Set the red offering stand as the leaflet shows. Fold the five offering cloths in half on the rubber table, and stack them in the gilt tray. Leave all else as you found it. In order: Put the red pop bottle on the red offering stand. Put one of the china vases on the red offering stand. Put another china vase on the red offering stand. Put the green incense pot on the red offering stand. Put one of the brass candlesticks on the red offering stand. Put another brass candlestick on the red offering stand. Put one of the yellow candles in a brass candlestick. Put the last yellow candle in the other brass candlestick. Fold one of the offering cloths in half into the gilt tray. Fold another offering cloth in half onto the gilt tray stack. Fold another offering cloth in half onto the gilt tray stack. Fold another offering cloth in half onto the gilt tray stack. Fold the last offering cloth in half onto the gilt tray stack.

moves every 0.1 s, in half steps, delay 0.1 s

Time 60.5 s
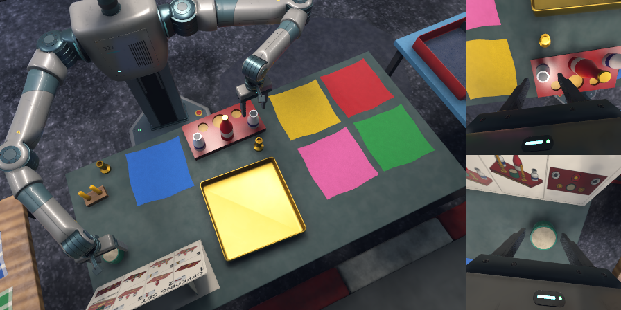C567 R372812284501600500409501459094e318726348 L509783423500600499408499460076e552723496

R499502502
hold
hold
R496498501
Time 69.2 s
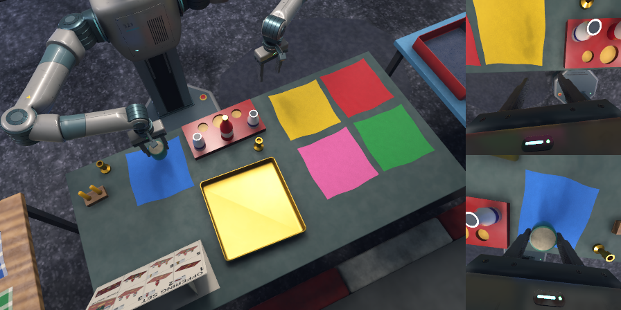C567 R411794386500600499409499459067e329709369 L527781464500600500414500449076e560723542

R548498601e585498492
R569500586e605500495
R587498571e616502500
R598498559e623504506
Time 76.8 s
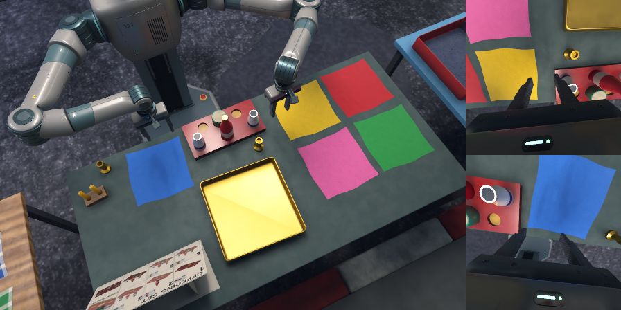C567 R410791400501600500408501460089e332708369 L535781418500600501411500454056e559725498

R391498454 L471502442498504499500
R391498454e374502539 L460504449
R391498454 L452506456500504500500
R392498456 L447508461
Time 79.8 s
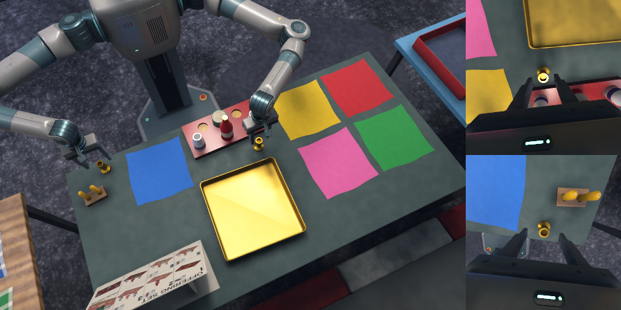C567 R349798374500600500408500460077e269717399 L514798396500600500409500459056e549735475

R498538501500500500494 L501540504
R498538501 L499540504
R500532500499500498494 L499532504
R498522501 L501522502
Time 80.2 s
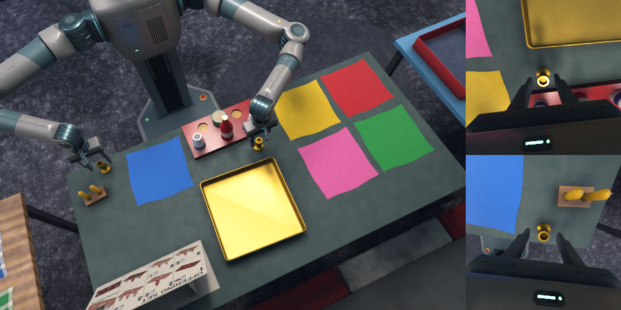C567 R349804373500600501409500460071e269719399 L514804397500600500409500459056e549739475

R498512501498500499494 L501512502
hold
R501500502500500500497
hold
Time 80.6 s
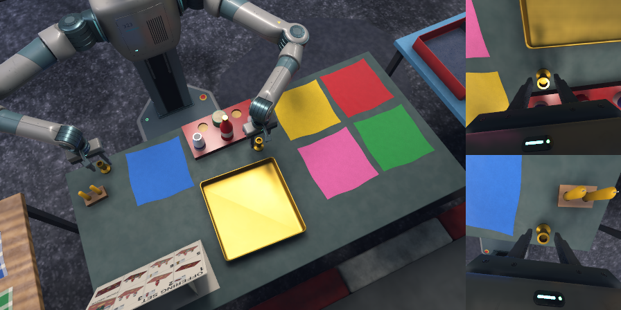C567 R348808373500600500409500460059e269720399 L515807397500600500409500459056e548740475

hold
R501498502500500500495 L501498502500500500495
hold
R501496502498500501495 L499498502500500500495
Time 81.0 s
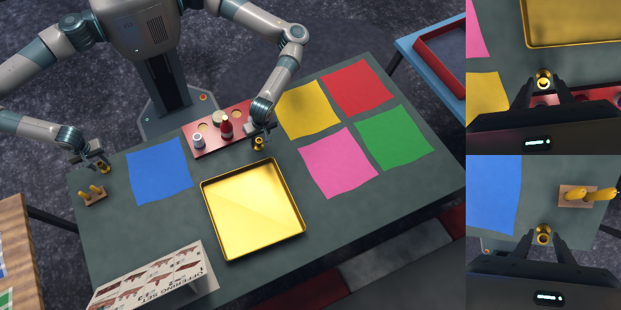C567 R348808373500600500408501460051e269720399 L515808397500600500409500459051e548740475

hold
R501498502500500500495 L499498502500500500495
hold
R501498502500500500495 L501498502500500500495
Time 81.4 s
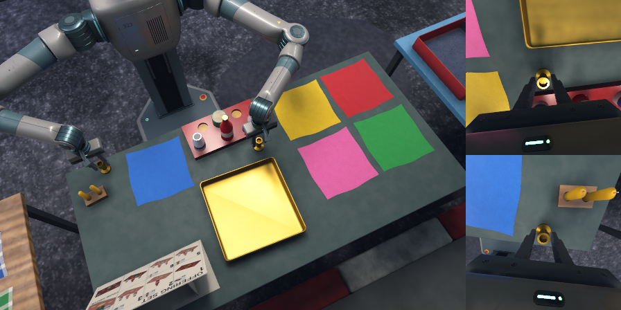C567 R348808373500600500408500460041e269720399 L514807397500600500409500459041e548740475

hold
R501498504500500500495 L501498502500500500495
hold
R501498502500500500495 L501498502500500500495
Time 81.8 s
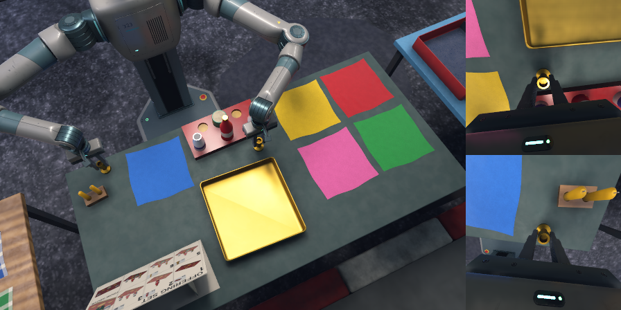C567 R349808373500600500408500460031e269720399 L515807397500600500409500459031e548740475

hold
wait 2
R501498502500500500495 L501500502500500500495
Le499494496
hold
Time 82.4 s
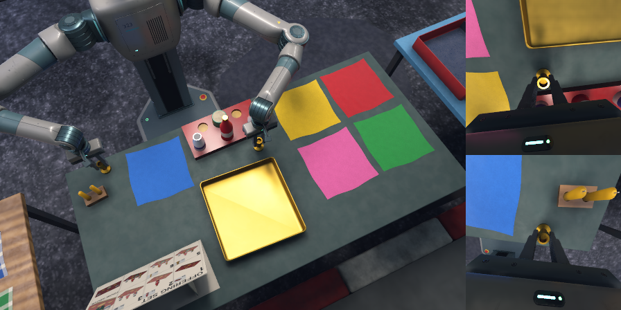C567 R348808373500600500408500460030e270720398 L515807397500600500409500459030e548740475

hold
hold
L501488502
L501476502
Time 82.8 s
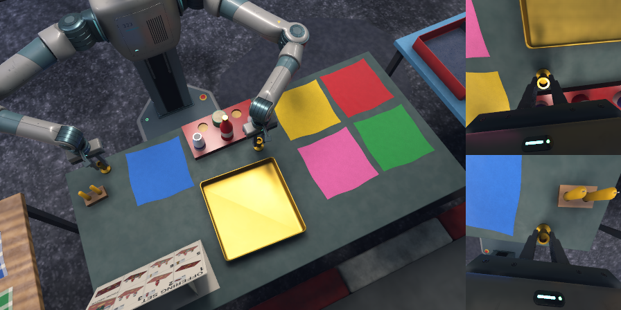C567 R348808373500600500408500460029e270720398 L515807397500600500409500459030e548739475

L501454502
L499434502
L499412502
L499400502
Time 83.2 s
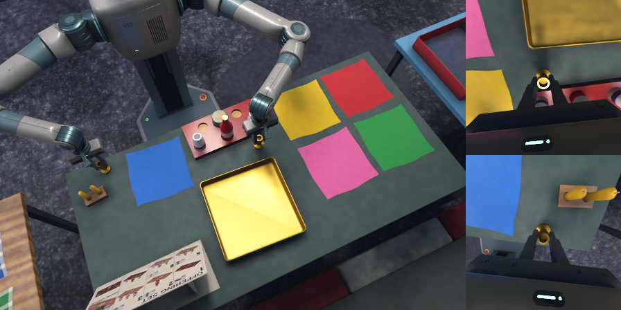C567 R348808373500600500408500460029e270720398 L514800397500600500409500459030e549737475

L501394502
L497396505
L489402520e504448501
L478412538
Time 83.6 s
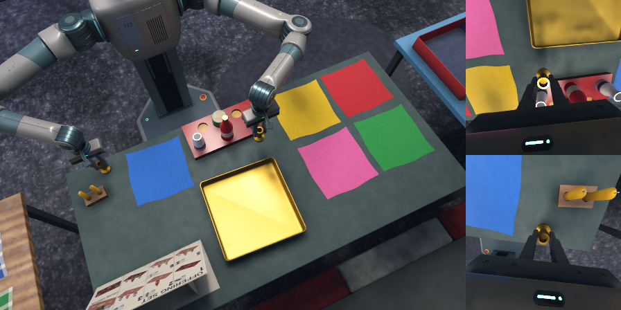C567 R348808373500600500408500460029e270720398 L514784397500600500409500459030e549729474

L464436562
L454462578500500500500
L448484588
L447494590
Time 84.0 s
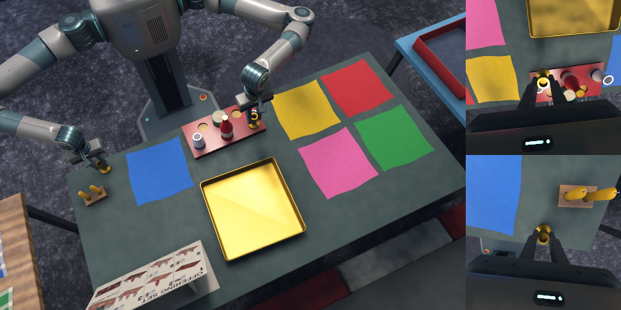C567 R348808373500600500408500460029e270720398 L508772407501600500409501459030e551723477

L446498593
L446500593
L445504591
L446514588
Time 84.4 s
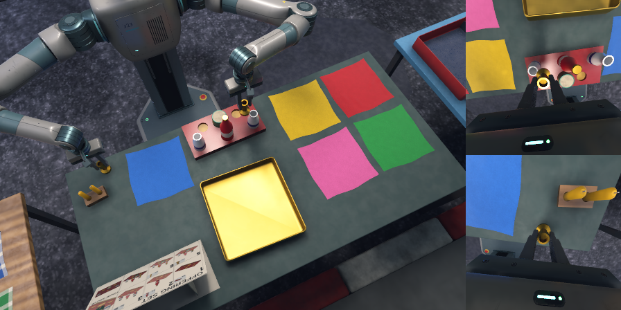C567 R348808373500600500408500460029e270720398 L499772423501600500409501459030e554723484

L455538575
L465564560
L480586537e506544519
L489594520
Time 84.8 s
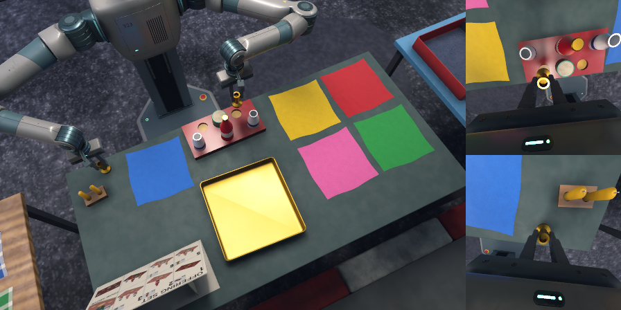C567 R348808373500600500408500460029e270720398 L492779435501600500409501459030e556726488

L496588507
L499578504
L501558502
L501540502
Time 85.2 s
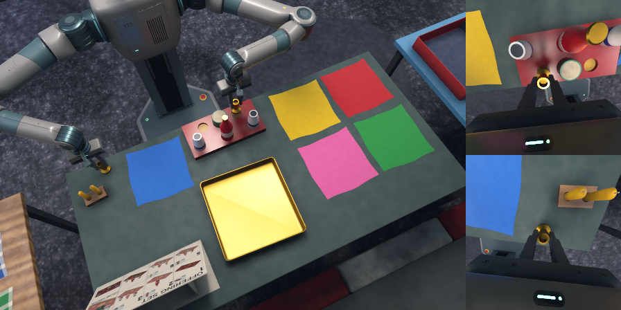C567 R349808373500600500408500460029e270720398 L491793436500600501409500459030e556734490

L501520502
hold
L501500502
hold
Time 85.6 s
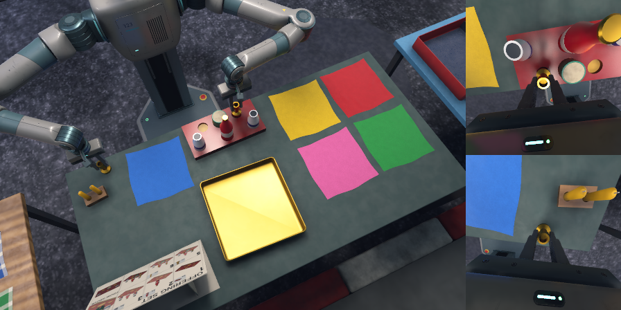C567 R349808373500600500408500460029e270720398 L491799436500600500409500459030e555737491

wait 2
L499498502
L499500502
L499502502
L499504502
L499504502
L501504502
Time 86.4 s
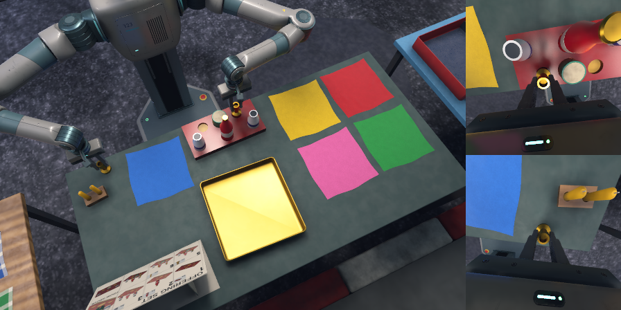C567 R349808373500600500408500460029e270720398 L491800436500600500409500459030e555738491

L501504502
L501504502
L501504502
L499504502
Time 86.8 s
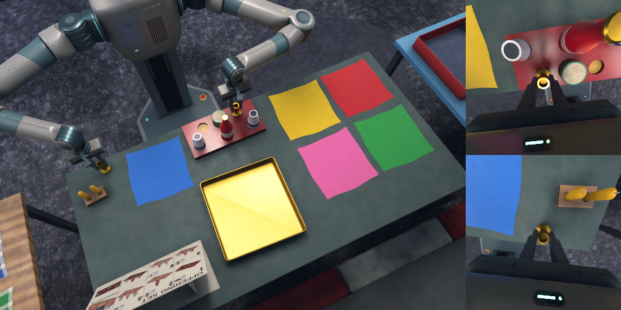C567 R349808373500600500408500460029e270720398 L491801436500600500409500459030e555739491

L499506502
L499506502
L501506502
L501504502
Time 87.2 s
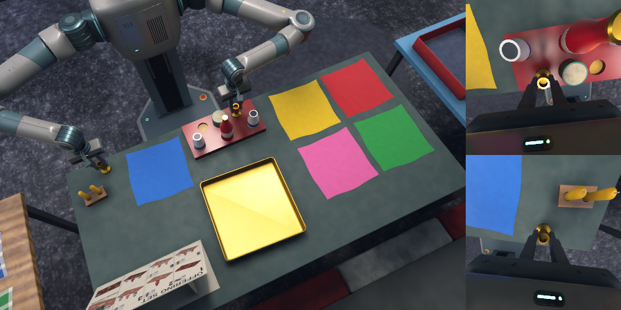C567 R349808373500600500408500460029e270720398 L491803436500600500409500459030e555739491

L501504504
L501506504
L501498502
hold
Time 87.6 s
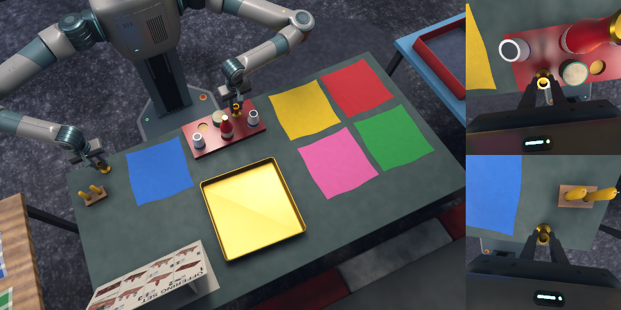C567 R349808373500600500408500460029e270720398 L491803436500600500409500459030e555740491

hold
hold
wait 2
L501498502500500500514
hold
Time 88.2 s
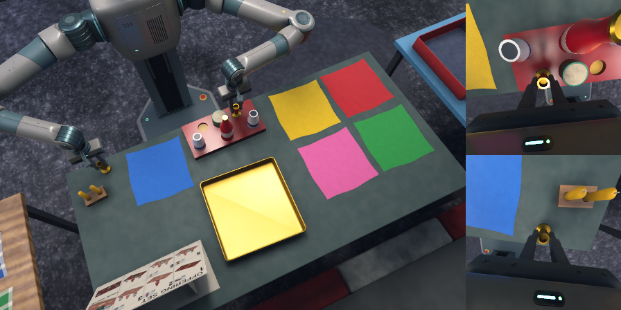C567 R349808373500600500408500460029e270720398 L491803436500600500409500459030e555740491

hold
hold
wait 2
R501486502 L499490502
R501472502 L499478504
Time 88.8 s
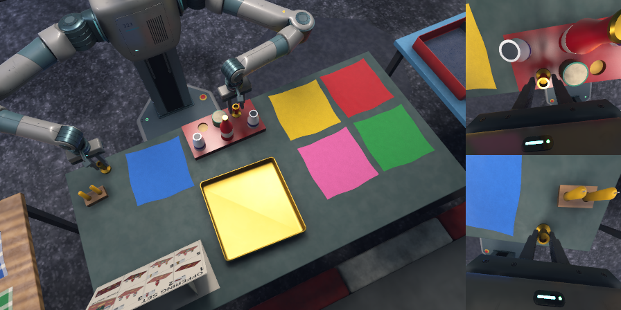C567 R349808373500600500408500460029e270720398 L491803436500600500409500459044e555740491

R501446502 L499460504
R504428505 L501444504
R522416512 L501426502
R548418522 L503416503
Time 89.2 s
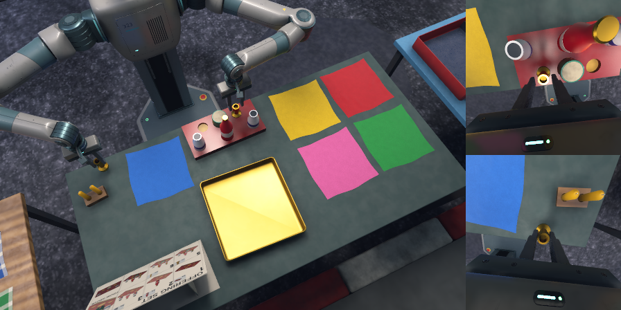C567 R349799373500600500408500460029e269718399 L491796436500600500409500459044e555737491

R577440536e556468450 L512410505
R596468545 L526414509500500500500
R606488550 L548428515
R611496551 L564442521
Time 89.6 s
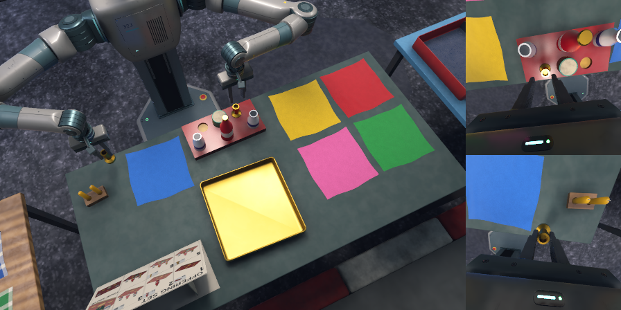C567 R362790379500600500408500460029e276714393 L493781437500600500409500459044e556729491

R611496551 L578460525
R611496551e617486435 L584470526e520480584
R609496552e625484441 L587478527
R608498550e631486448 L589480526
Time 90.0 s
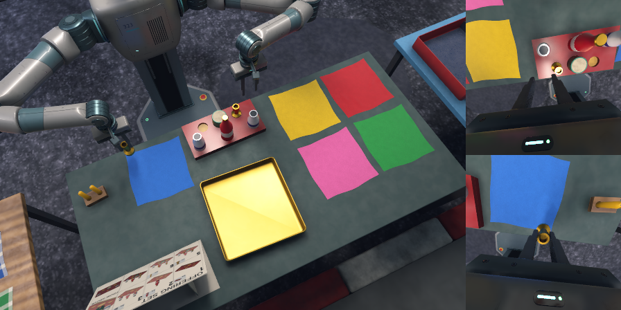C567 R381790387500600500408500460029e295711380 L507774441500600500409500459044e560724503

R608498550e630492454 L587480527
R608498550e633494462 L588478524498500499500
R608496550e635496469 L586478525
R606498550e635496478 L586478525
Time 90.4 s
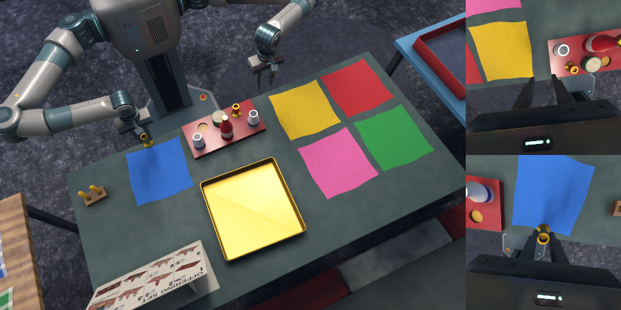C567 R400790396500600500408500460029e318709372 L522771445500600500409500460044e562722516

R606498550e633500484 L586478525
R606498550e633496493 L584478524
R606498550 L578480523
R606496550 L566482520
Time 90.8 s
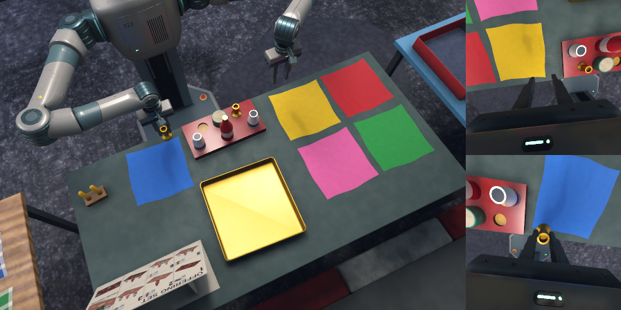C567 R417790403500600500408500460029e342708368 L536768448500600499409499459044e562721527

R606496550 L551486517
R608496550 L532490511
R606500549 L516492506
R601506546
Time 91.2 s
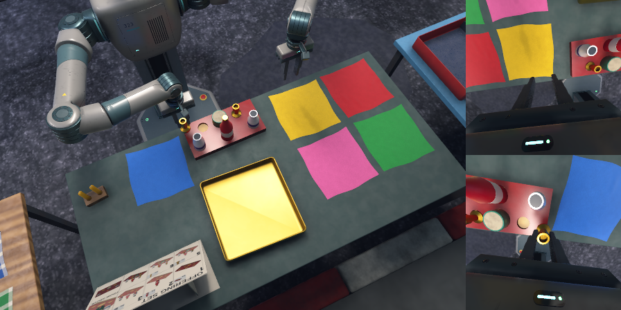C567 R436790412499600500408500460029e364708370 L546765451500600499409500460044e561720532

R582524539e596514529
R560540528e571528521
R532544516e541528513 L496498501
R510538507e521528507
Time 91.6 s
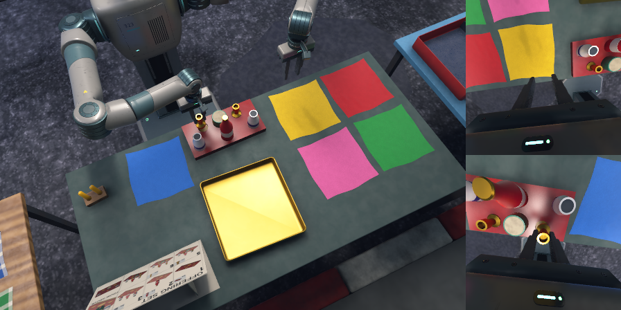C567 R453795419499600500408499460029e382711374 L547765452500600499409500459044e561720533

R498524501e507520502
hold
hold
hold
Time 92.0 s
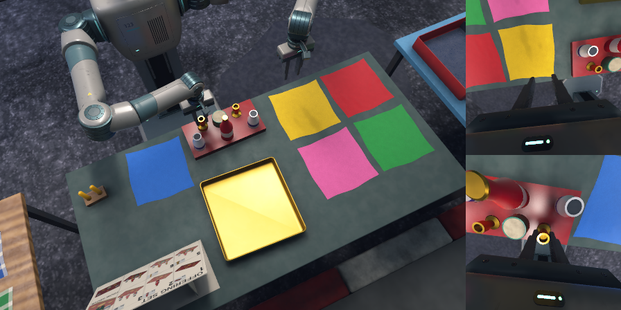C567 R454799419500600500408500460029e384715375 L547765451500600499409500459044e561720533

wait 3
R496496501 L496496499
R494496502 L494496500
hold
hold
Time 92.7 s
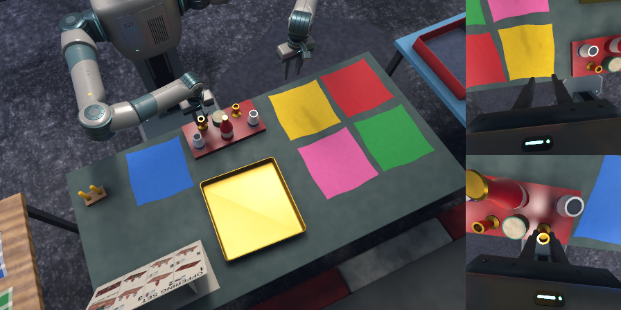C567 R454799419500600500409500460029e383715375 L547765451500600499409500459044e561720532

R496498501498500501500
hold
hold
R498496501
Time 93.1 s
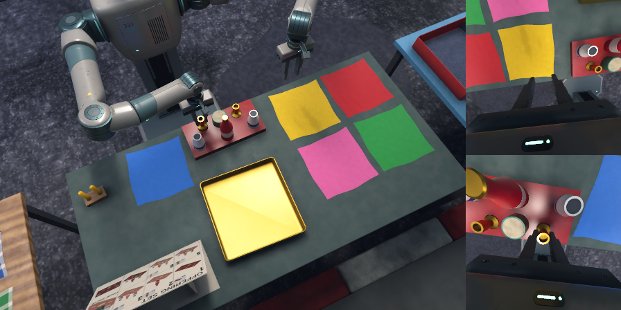C567 R453800419500600500409500460029e384715375 L547765451500600499409500459044e561720532

hold
R498500501
R498502501
R496504501
R498504501
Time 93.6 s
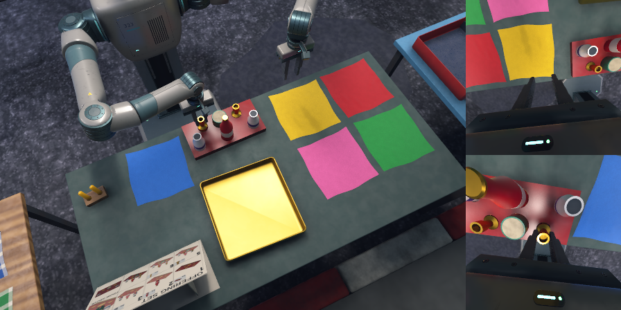C567 R453800419500600499409499460029e384715375 L547765451500600499409500459044e561720532

R496504501
R498504501
R498504501
R498504501
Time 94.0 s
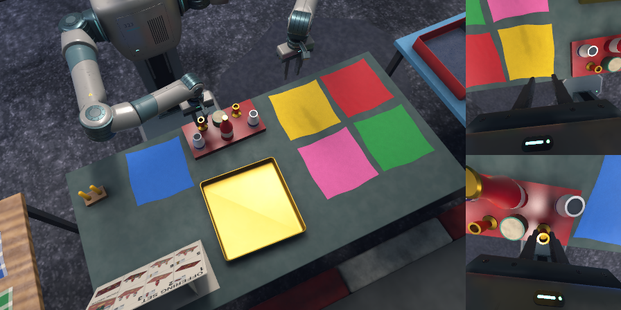C567 R453801419500600499409499460029e384716375 L547765451500600499409500459044e561720532

R497504503
R497504503
R497504503
R498504501
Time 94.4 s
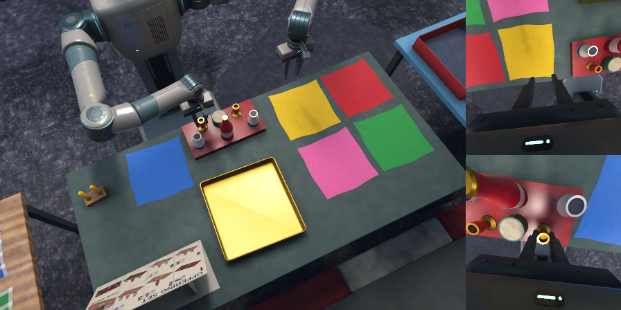C567 R453803419500600499409499460029e384717375 L547765451500600499409500459044e561720532

R498504501
R498504501
R498506501
R498496501
hold
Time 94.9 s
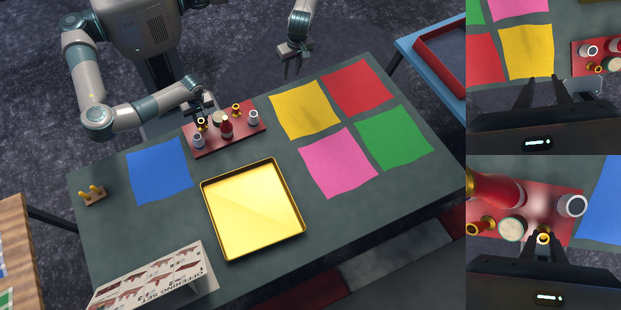C567 R453803419500600500409500460029e384717375 L547765451500600499409500459044e561720532

hold
hold
hold
hold
R498498501500500500512
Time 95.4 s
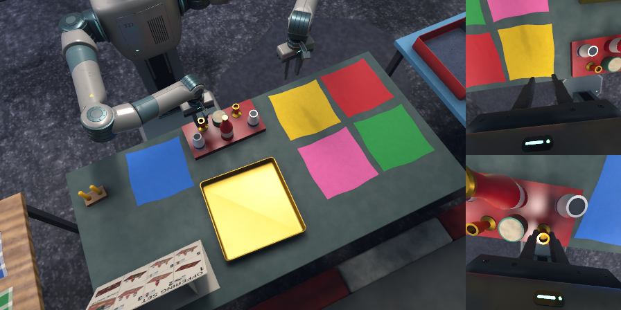C567 R453803419500600499409499460029e384717375 L547765451500600499409500459044e561720532

hold
hold
hold
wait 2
R496488501
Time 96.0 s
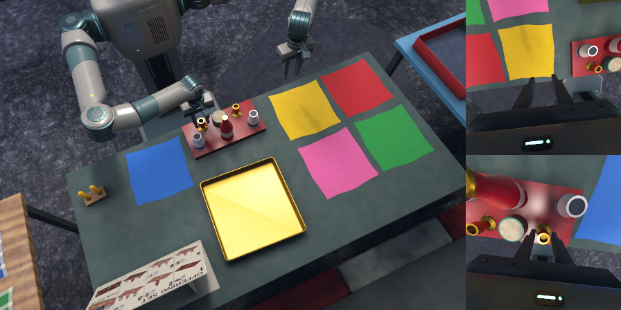C567 R453803419500600499409499460041e384717375 L547765451500600499409500459044e561720532

R496472501
R496448501
R491432498
R471426486
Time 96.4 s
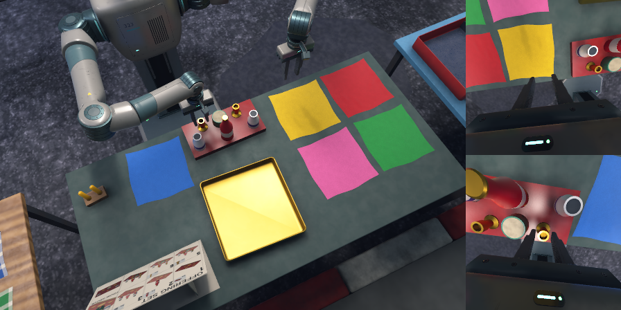C567 R453798419500600499409500460041e383715375 L547765451500600499409500459044e561720532

R446428472
R419450459
R405472451
R397490447502500499500e385494477
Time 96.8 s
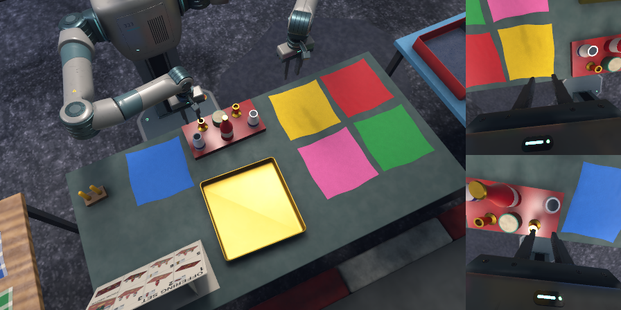C567 R444787414500600499409500460041e374707372 L547765451500600499409500459044e562720532

R395494445
R395496445
R395496445
R397496440
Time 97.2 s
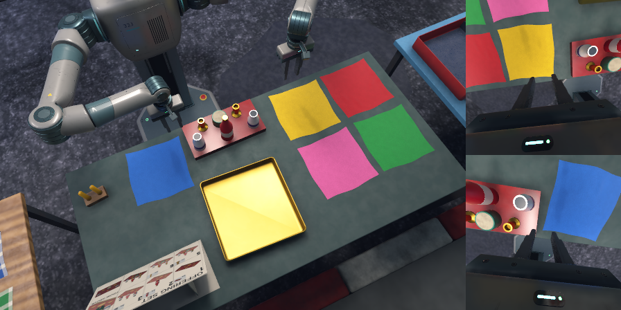C567 R426786405501600500409501459041e352706369 L547765451500600499409500459044e561720532

R399496438e377500506
R401498433
R403498432
R405500430
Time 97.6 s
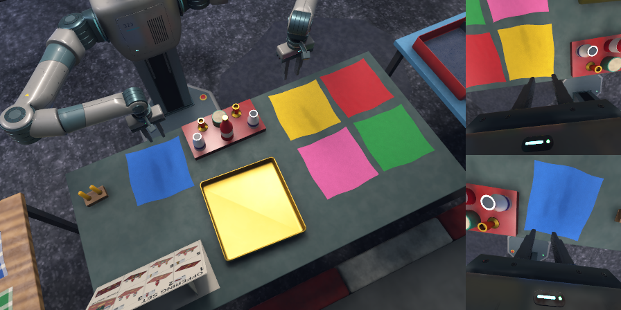C567 R411786395501600500409501459041e330707369 L547765451500600499409500459044e561720533

R406500427
R406500427e401506531
R406500427
R408498427
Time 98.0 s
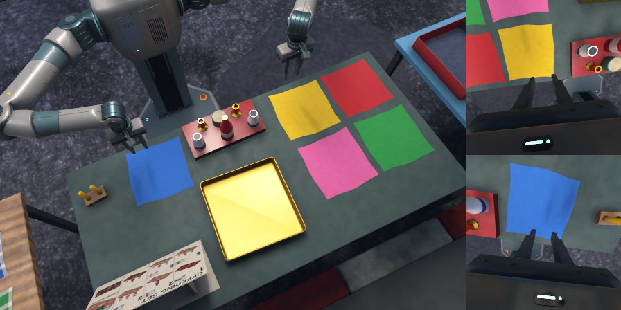C567 R393786381500600501409501459041e310709374 L547765451500600499409500459044e561720533

R406498427
R406498427
R407500429
R407500429e436504537
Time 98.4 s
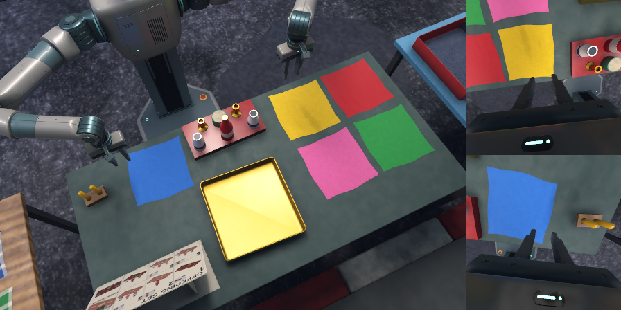C567 R377786368501600501409501459041e294711381 L547765451500600499409500459044e561721533

R409500429
R408498427
R409500429
R417502435
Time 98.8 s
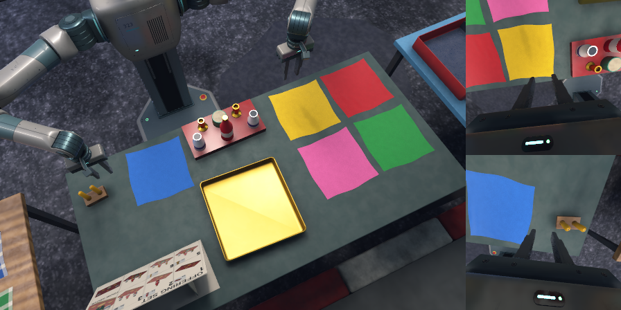C567 R361786355501600501409501459041e283712387 L547765451500600499409500459044e561720532

R428506446
R450512463
R469516478
R487514491
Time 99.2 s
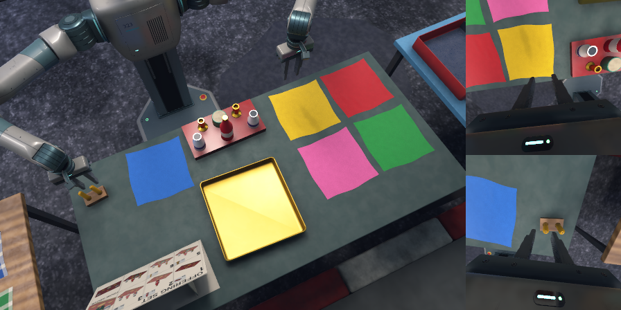C567 R349788346501600501409501459041e277714392 L546765451500600499409500459044e561720532

R495506497
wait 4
R501498502
R501498504
hold
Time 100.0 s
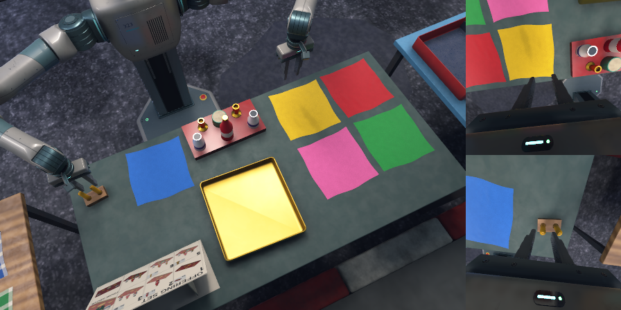C567 R348789345500600500409500460041e277715392 L547765451500600499409500459044e562720532

hold
hold
R501506502500500500495
R501516502
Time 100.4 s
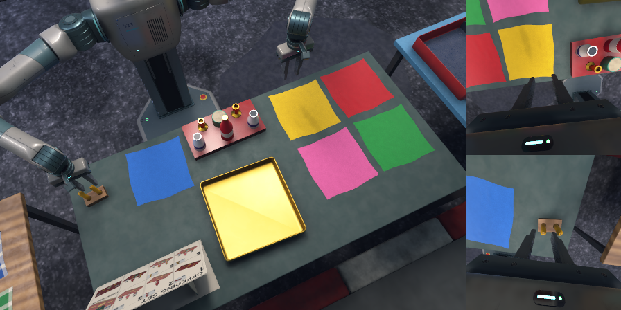C567 R348789345500600500409500459041e277715392 L547765451500600499409500459044e561720532

R501530502500500500495
R498538501
R499544502e503508497
R499546502
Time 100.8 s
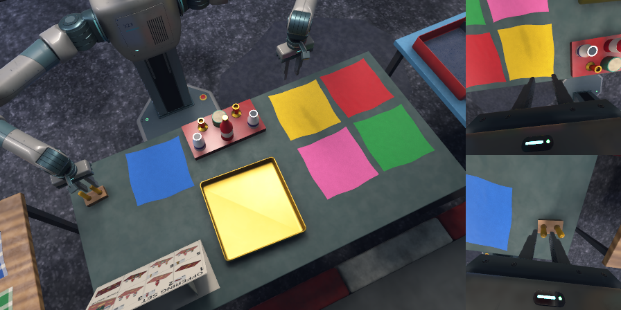C567 R349793345500600500409500459032e278717391 L547765451500600499409500459044e561720532

R499538502
R501528502
hold
hold
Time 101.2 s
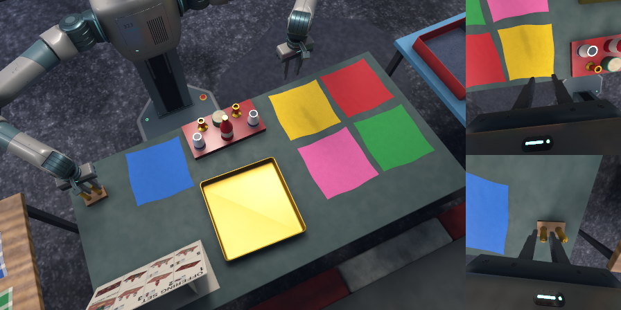C567 R349801345500600500409500459032e278718391 L547765451500600499409500459044e562721532

R498500501
hold
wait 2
R501498502500500500496
hold
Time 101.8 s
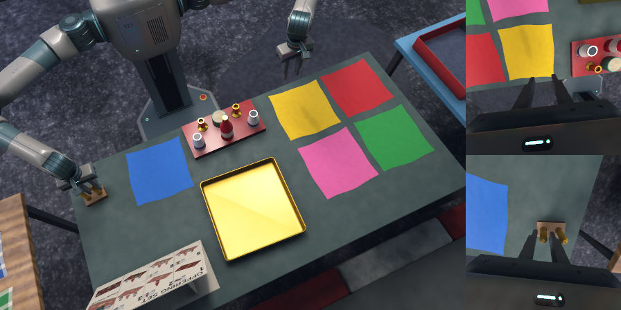C567 R349801345500600500409500459029e278718391 L547765451500600499409500459044e562721532

R501498502500500500496
hold
R499498502500500500496
hold
